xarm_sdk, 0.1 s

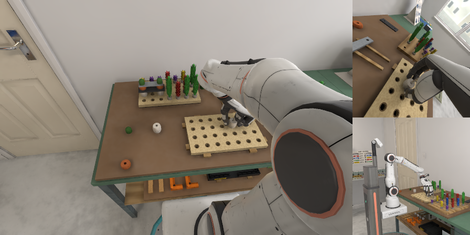R 446 -144 71, -2 0 -100, 0 -100 0, 33, tips 21 40 176, 34 94 178, 9 94 178, -14 60 80, -31 59 72. Base. Camera 18 148 629, 65 -7 -76, -10 -100 0
arm.set_servo_cartesian([445.8, -143.6, 70.6, -180.0, 0.9, 0.0])
arm.set_gripper_position(207)
arm.move_thumb(21.1, 39.6, 176.3)
arm.move_index(34.2, 94.2, 177.9)
arm.move_middle(8.6, 93.8, 177.6)
arm.move_ring(-13.9, 59.6, 79.7)
arm.move_little(-31.3, 59.2, 72.1)
base.move(0.0, 0.0, 0.0)

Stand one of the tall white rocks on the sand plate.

arm.set_servo_cartesian([446.1, -143.4, 85.2, -180.0, 0.9, 0.0])
arm.set_gripper_position(275)
arm.move_thumb(21.2, 33.7, 176.3)
arm.move_index(34.2, 99.2, 177.8)
arm.move_middle(8.6, 99.3, 177.6)
arm.move_ring(-13.9, 57.6, 88.7)
arm.move_little(-30.3, 56.2, 79.1)
base.move(0.0, -0.1, 0.0)
